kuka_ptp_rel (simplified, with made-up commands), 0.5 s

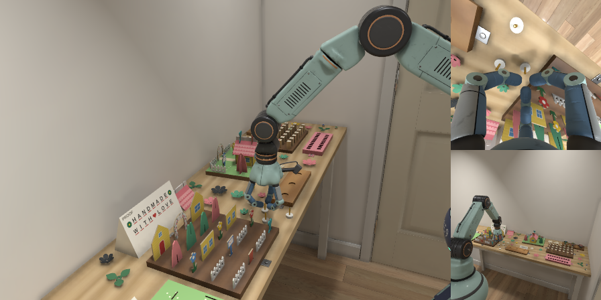R joints 2 45 87 0 41 -82, 555 -16 57, 1 0 -100, 17 99 0, 14, tips 0 -16 133, 13 7 133, -13 7 133. Torso joints 291. Base. Camera 418 851 616, 26 -88 -39, -96 -26 -5

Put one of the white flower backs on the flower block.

PTP_REL {A1 0.14, A2 3.76, A3 -1.16, A4 0.04, A5 -2.60, A6 -0.18}
GRIP(14.2)
